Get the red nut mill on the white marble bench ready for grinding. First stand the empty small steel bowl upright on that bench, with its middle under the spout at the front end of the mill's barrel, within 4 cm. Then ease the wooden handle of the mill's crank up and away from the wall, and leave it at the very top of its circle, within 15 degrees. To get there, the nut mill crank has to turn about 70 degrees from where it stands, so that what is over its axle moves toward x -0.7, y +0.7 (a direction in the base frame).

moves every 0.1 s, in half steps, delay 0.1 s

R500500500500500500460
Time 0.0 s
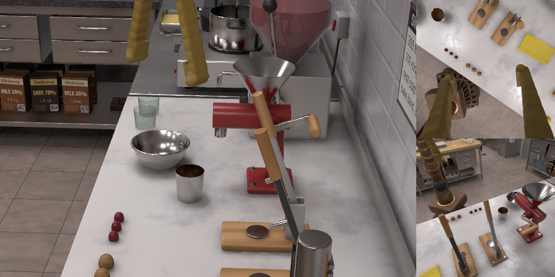C526 R484610537500600500569500427140

R496504510500498500460
R491512524500498500460
R485522546499496499500
R482534567500492497460
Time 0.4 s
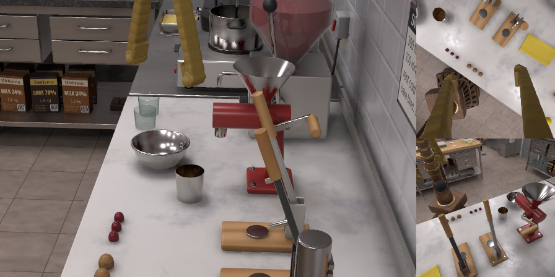C526 R483612542500600499570499428125

R476540583498490496460
R473544589500488494460
R470544592501486496460
R472546593501486496460
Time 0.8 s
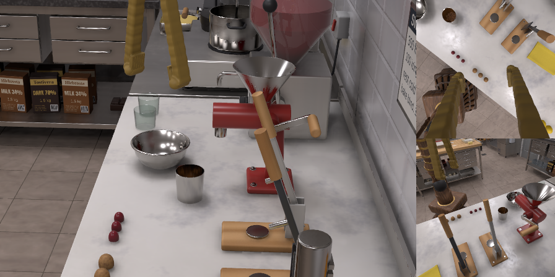C526 R477622561504600497576495435097

R472546593501484496460
R472544593501484496460
R473544592500484494500
R473546592501484493500
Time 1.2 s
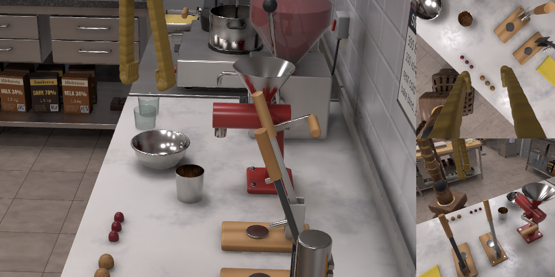C526 R472632581508600496583491444063

R472548593503482494500
R472546593501482496500
R473546595501482496500
R472546593501482496500
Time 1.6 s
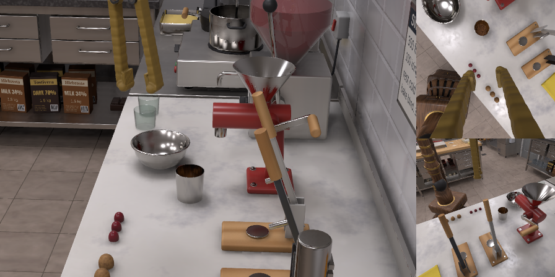C526 R466641599512599495588487454050

R473546592501482493500
R475546593501482493500
R473546595501482496500
R472546593501482496500
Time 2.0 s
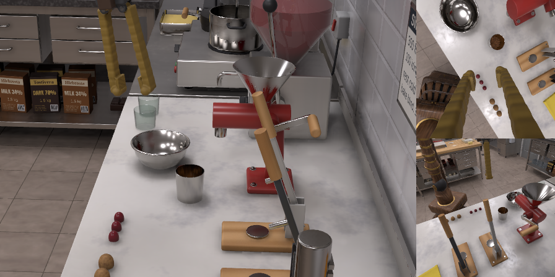C526 R461651619518598495592482466050

R473548592501482496500
R476550592501482496500
R476554592501482496500
R477554590501484496500
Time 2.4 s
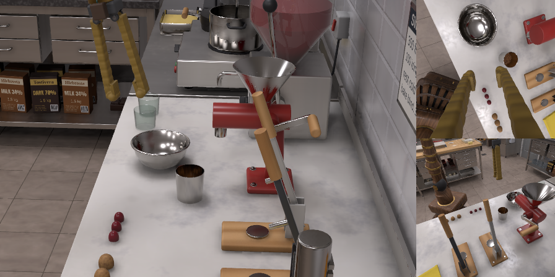C526 R454663641522597496595477481050

R480560587501484496500
R483566584503486497500
R487570577503486497500
R491578573500486497500
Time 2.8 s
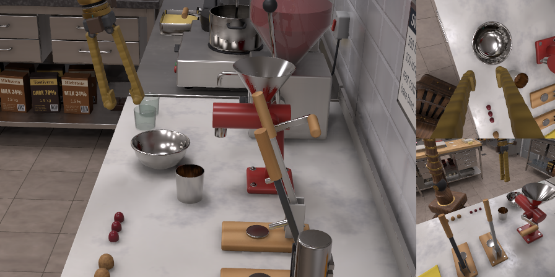C526 R451675657526597497596474490050

R499582561500490497500
R505586545501492499500
R510574528
R510552512
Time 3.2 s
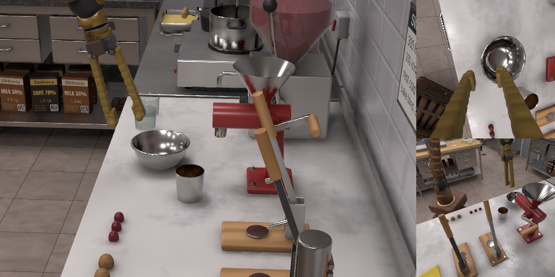C526 R451694669527596498596473497050

R507528504
hold
hold
hold
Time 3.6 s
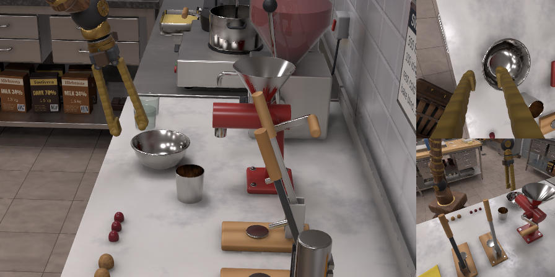C526 R452698670527596499596473497050

hold
R504518498
R510536498
R515552498
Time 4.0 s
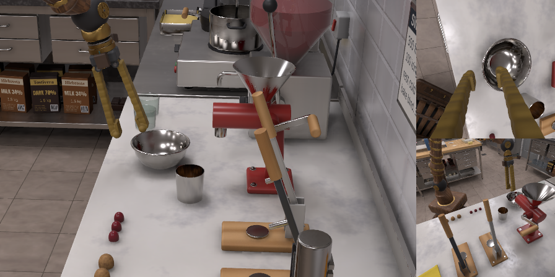C526 R452700670527596499596473497050

R517556499
R514546499
R508532497
R504516498
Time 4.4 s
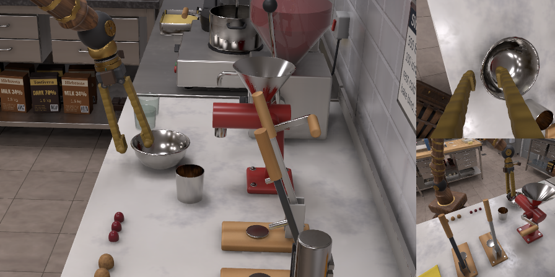C526 R456711669527596499596473497050

hold
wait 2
R500498500500498500460
R500498500500500500460
R500500500501500499460
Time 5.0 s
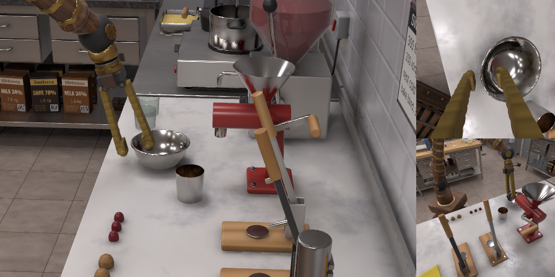C526 R456712669527596499596473497049

hold
R500498500500500500460
R500498500500500500465
hold
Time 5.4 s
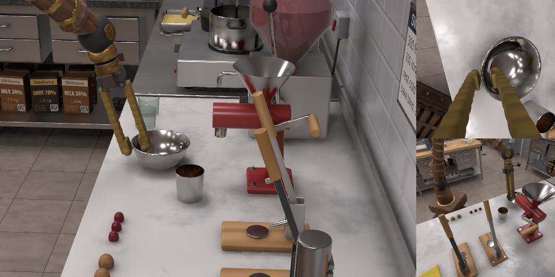C526 R456712669528596499596472497022

hold
hold
hold
hold
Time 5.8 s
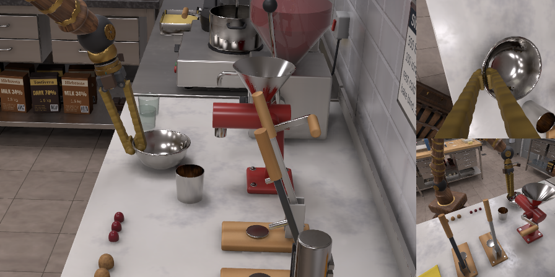C526 R456712669528596499596472497002

hold
hold
hold
R504490498
R510476492
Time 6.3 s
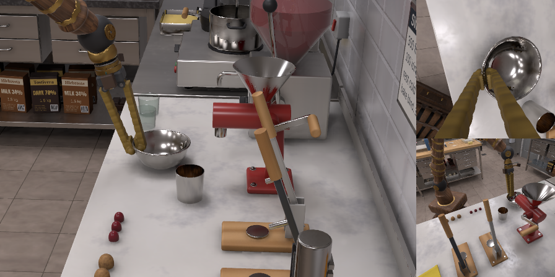C526 R456712669528596499596472497002

R514466491
R515464489
R511472491
hold
